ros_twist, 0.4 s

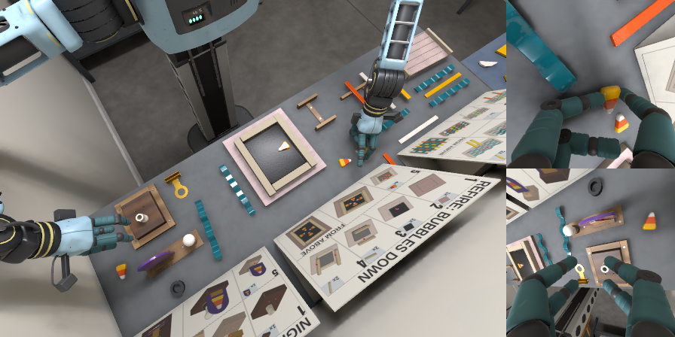R 420 -449 172, 10 37 -92, -26 -89 -38, 35, tips 19 -25 131, 19 26 132, -19 25 131, -19 -25 131. L 530 241 4, 31 -22 -93, 76 -53 38, 19, tips 18 44 132, 19 9 116, -19 21 85, -19 92 115. Base. Camera 616 -210 739, -27 16 -95, 55 84 -1

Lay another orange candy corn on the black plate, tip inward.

right_twist: {linear: {x: 0.000, y: 0.000, z: 0.000}, angular: {x: 0.00, y: 0.00, z: 0.00}}
right_gripper: {position: 0.036}
right_thumb: {thumb_x: 0.000, thumb_y: 0.000, thumb_z: 0.000}
right_index: {index_x: 0.000, index_y: 0.000, index_z: 0.000}
right_middle: {middle_x: 0.000, middle_y: 0.000, middle_z: 0.000}
right_ring: {ring_x: 0.000, ring_y: 0.000, ring_z: 0.000}
left_twist: {linear: {x: -0.034, y: -0.080, z: 0.096}, angular: {x: 0.08, y: 0.05, z: -0.36}}
left_gripper: {position: 0.004}
left_thumb: {thumb_x: 0.000, thumb_y: 0.000, thumb_z: 0.000}
left_index: {index_x: 0.000, index_y: 0.000, index_z: 0.000}
left_middle: {middle_x: 0.000, middle_y: 0.000, middle_z: 0.000}
left_ring: {ring_x: 0.000, ring_y: 0.000, ring_z: 0.000}
cmd_vel: {linear: {x: 0.000, y: 0.000}, angular: {z: 0.000}}
